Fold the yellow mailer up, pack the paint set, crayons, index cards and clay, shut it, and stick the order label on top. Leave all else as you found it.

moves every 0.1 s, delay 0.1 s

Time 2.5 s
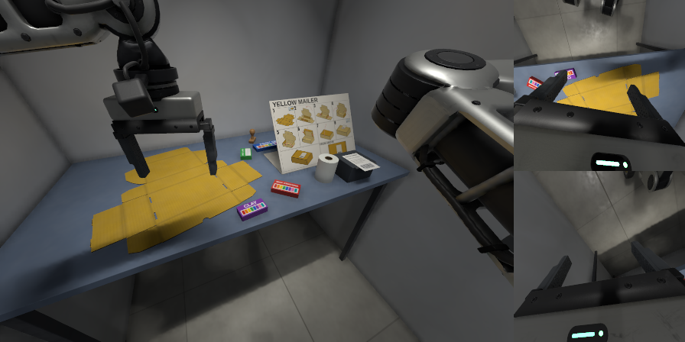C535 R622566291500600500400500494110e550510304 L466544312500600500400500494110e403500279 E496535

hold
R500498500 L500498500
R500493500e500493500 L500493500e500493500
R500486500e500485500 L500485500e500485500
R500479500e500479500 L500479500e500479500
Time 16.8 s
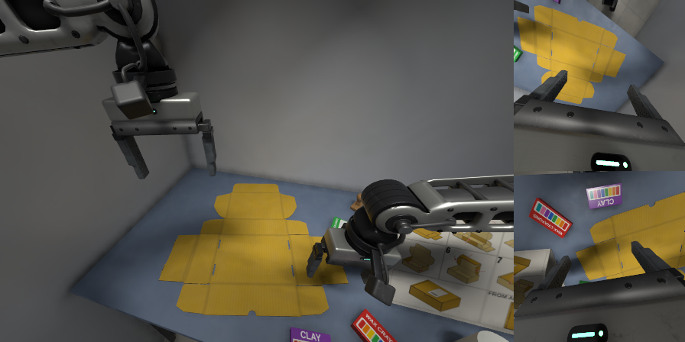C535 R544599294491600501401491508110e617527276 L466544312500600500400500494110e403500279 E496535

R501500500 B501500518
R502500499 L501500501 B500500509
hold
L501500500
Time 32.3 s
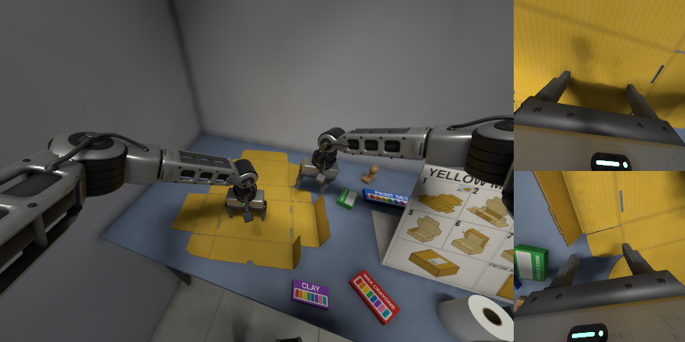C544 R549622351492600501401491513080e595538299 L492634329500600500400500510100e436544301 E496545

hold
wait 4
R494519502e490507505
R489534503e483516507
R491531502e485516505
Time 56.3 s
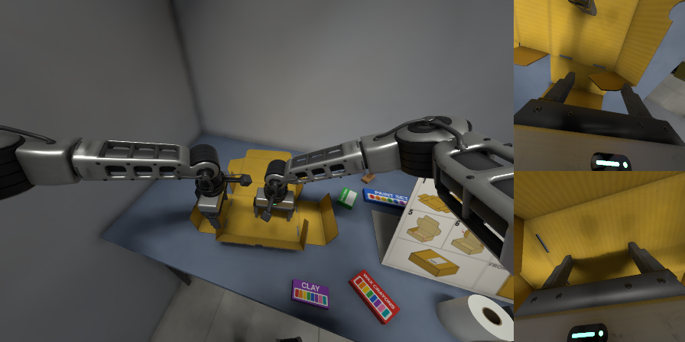C544 R515634329500600501401500514099e572542308 L473614324501600507491507401085e409538294 E496545

L501512528
L501514521
L500513514501500500500
L498502497498500500500
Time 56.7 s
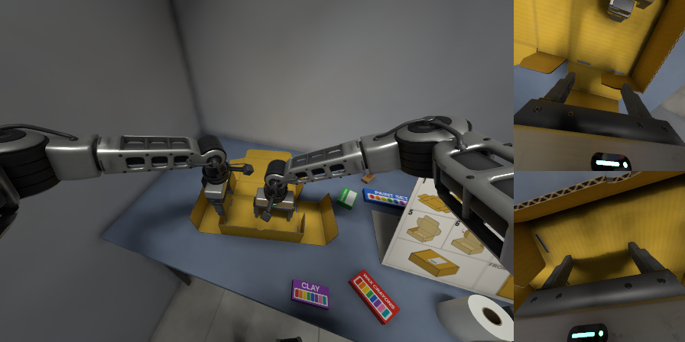C544 R515634329500600501401500514099e572542308 L474616334501600508491508401084e414539296 E496545

L497489485496500500524
L499481503495500500500
L502478530495500500500
L505487546494500501500
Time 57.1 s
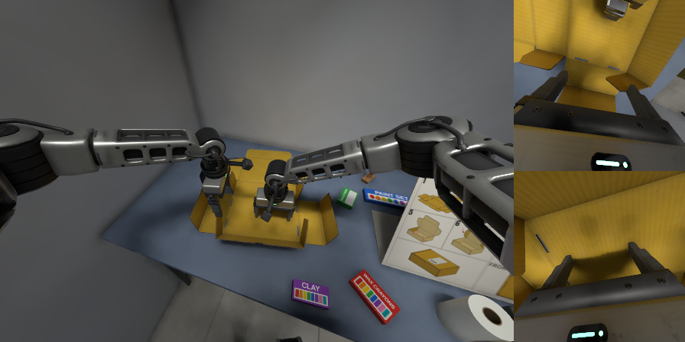C544 R515634329500600501401500514099e573541308 L474610334501600501491501400108e414538296 E496545

L505497549495500501500
L504504542496500500500
L503506535497500500500
L502507530497501501500
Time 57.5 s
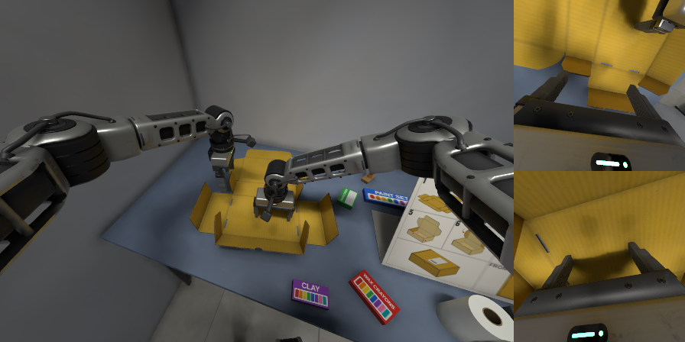C544 R515634329500600501401500514099e573541308 L476609353500600494491494401108e430539301 E496545

L502506521
L501503510500500500500
hold
hold
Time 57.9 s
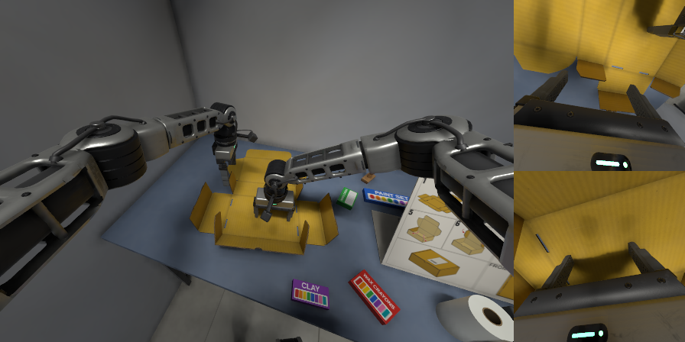C544 R515634329500600501401500514099e572541308 L476610360500600491491491401108e444541302 E496545

L500504502
L501516503500502500500
L503529504500503500500
L503534502500502500500
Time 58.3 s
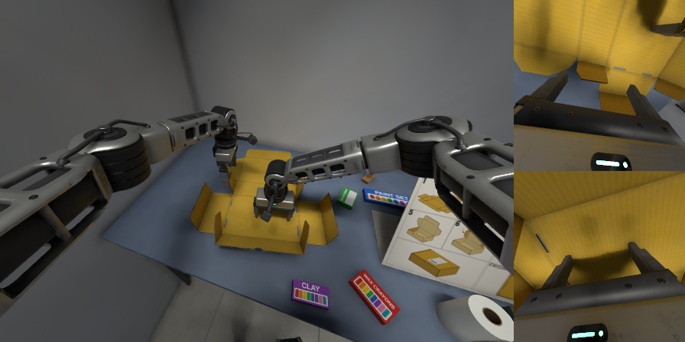C544 R515634329500600501401500514099e573541308 L477615360499600491489491401108e445543302 E496545

L501532499
L499518496
L499502492
L498489491497500501500
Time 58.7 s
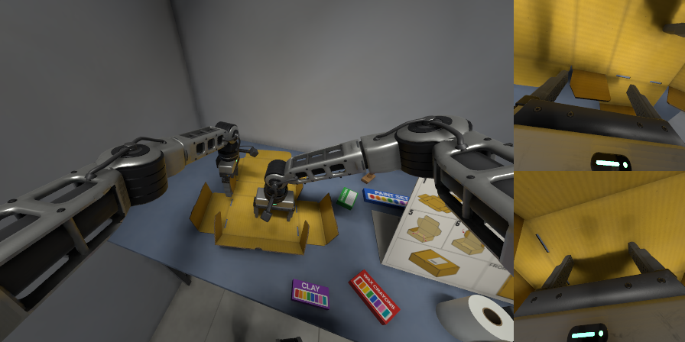C544 R515634329500600501401500514099e572541308 L477624359499600492488492401108e451549300 E496545

L498483489493500501500
L499480484490500501500
L498479479489500501500
L498482474488500501500
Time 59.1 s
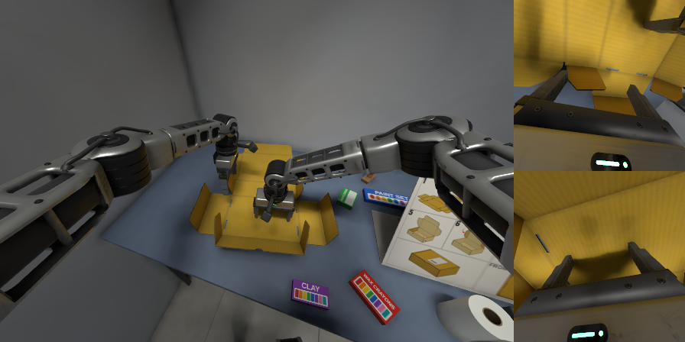C544 R514634328500600501401500513099e572541308 L476616354498599483488483402109e444545302 E496545

L497486473488500501500
L499493480
hold
hold
